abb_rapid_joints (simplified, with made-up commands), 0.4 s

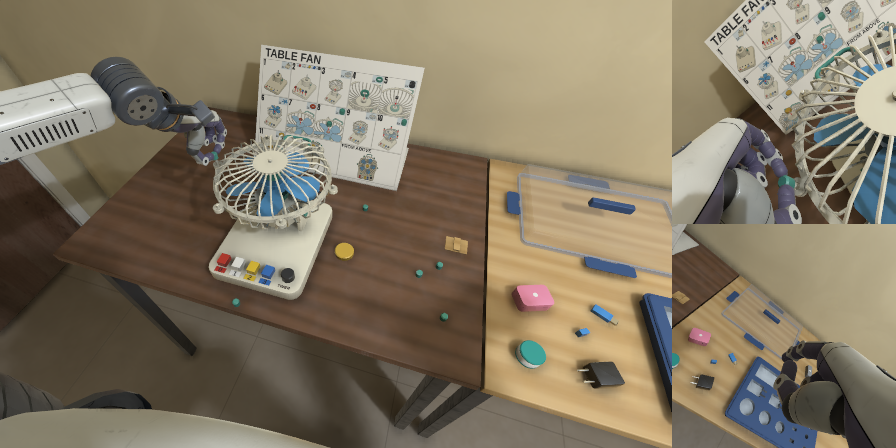R joints 116 111 -63 128 103 -101 19, 280 -451 425, 0 0 -100, 100 0 0, 0, tips 33 78 94, 29 110 121, 5 41 64, -10 38 59, -22 37 54. L joints 88 76 -95 101 70 -51 32, 570 421 189, 0 0 -100, -100 1 0, 2, tips 18 -34 106, 19 -58 108, 7 -45 63, -10 -43 56, -22 -42 51. Torso joints 683. Base. Head 17 50. Camera 123 22 630, 61 18 -77, 29 -96 0
T_ROB_R: MoveAbsJ [116.4,110.8,-63.2,127.7,103.2,-101.0,19.0], v10, fine, tool0;
T_ROB_R: g_MoveTo 0.0;
T_ROB_R: Set_thumb [32.6,78.0,94.4];
T_ROB_R: Set_index [29.1,110.0,121.1];
T_ROB_R: Set_middle [5.3,40.5,64.3];
T_ROB_R: Set_ring [-9.9,37.5,58.8];
T_ROB_R: Set_little [-22.2,37.4,54.3];
T_ROB_L: MoveAbsJ [88.3,76.5,-94.7,100.9,70.0,-50.9,31.6], v10, fine, tool0;
T_ROB_L: g_MoveTo 2.4;
T_ROB_L: Set_thumb [17.8,-33.8,106.1];
T_ROB_L: Set_index [18.8,-57.7,108.0];
T_ROB_L: Set_middle [6.6,-44.7,62.8];
T_ROB_L: Set_ring [-10.1,-43.3,55.8];
T_ROB_L: Set_little [-22.1,-42.2,50.9];
Set_torso [683.4];
Set_base [0.0,0.0,0.0];
Set_head [16.8,50.5];

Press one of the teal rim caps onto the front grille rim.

T_ROB_R: Set_middle [5.3,40.5,64.2];
T_ROB_R: Set_ring [-9.9,37.8,59.1];
T_ROB_R: Set_little [-22.0,37.4,54.2];
T_ROB_L: MoveAbsJ [87.3,76.1,-95.0,100.6,69.1,-49.9,32.3], v20, fine, tool0;
T_ROB_L: g_MoveTo 0.0;
T_ROB_L: Set_thumb [18.0,-40.6,102.7];
T_ROB_L: Set_index [20.3,-48.8,103.0];
T_ROB_L: Set_middle [6.6,-44.8,62.8];
T_ROB_L: Set_ring [-10.4,-42.7,56.0];
T_ROB_L: Set_little [-21.6,-41.8,51.2];
